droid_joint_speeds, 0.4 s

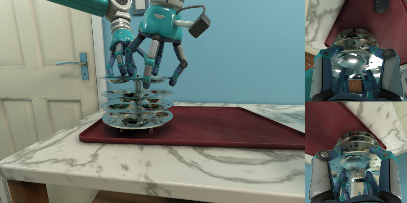R joints 133 15 -103 76 -50 52 153, 445 148 139, 18 29 -94, -24 94 24, 80, tips 0 -47 123, 48 0 124, 0 46 123, -47 0 123. L joints 110 64 -98 82 -46 84 47, 502 238 140, -19 -29 -94, 95 18 -24, 80, tips 0 47 123, 47 0 123, 0 -47 123, -47 0 123. Torso joints 318. Base. Head 22 11. Camera 165 35 141, 91 36 -20, 37 -93 0

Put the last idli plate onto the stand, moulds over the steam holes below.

[0.00, 0.01, -0.01, 0.03, -0.01, -0.04, 0.02, 0.34, 0.000, -0.007, -0.001, 0.004, 0.000, -0.001, 0.000, 0.004, 0.000, -0.005, 0.000, 0.000, -0.02, 0.00, 0.00, -0.01, 0.01, -0.01, -0.02, 0.33, 0.000, 0.007, 0.000, 0.005, 0.000, 0.000, 0.000, -0.005, 0.000, -0.004, 0.000, 0.000, 0.000, 0.000, 0.000, 0.000, 0.00, 0.00]
